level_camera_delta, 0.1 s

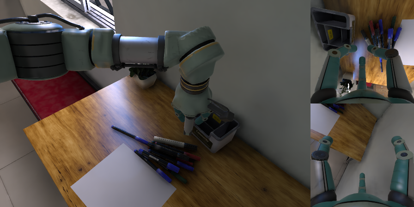R -7 362 -102, 58 59 56, 71 -2 -71, 142, tips 0 -82 147, 71 41 147, -71 41 147. L 106 452 363, 10 99 10, -24 12 -96, 30, tips 0 23 147, 20 -12 147, -20 -11 146. Camera 569, 2 72 69, 100 -3 0

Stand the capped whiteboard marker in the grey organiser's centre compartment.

R500499500500500500500 L500519500500500500501t500500500i501499501m500500500
